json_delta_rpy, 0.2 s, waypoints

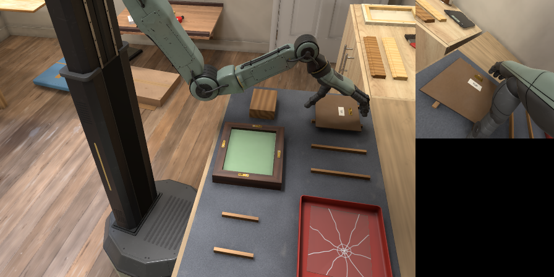R 688 202 59, 3 -3 -100, 98 20 2, 115, tips 19 -35 135, 28 146 135, 5 146 136, -16 147 131. Base. Camera 691 -870 831, -31 68 -67, 92 38 -4

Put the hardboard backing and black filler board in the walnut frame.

{"arm": {"position": {"x": 8.1, "y": 34.4, "z": -15.3}, "rotation": {"roll": -0.3, "pitch": 0.1, "yaw": 0.0}, "thumb": {"thumb_x": 0.0, "thumb_y": 0.7, "thumb_z": 0.6}, "index": {"index_x": 0.0, "index_y": 0.0, "index_z": -0.1}, "middle": {"middle_x": 0.0, "middle_y": -0.7, "middle_z": 0.9}, "ring": {"ring_x": 0.1, "ring_y": -1.9, "ring_z": 0.9}}, "base": {"forward": 0.5, "left": 0.0, "turn_left": 0.0}}
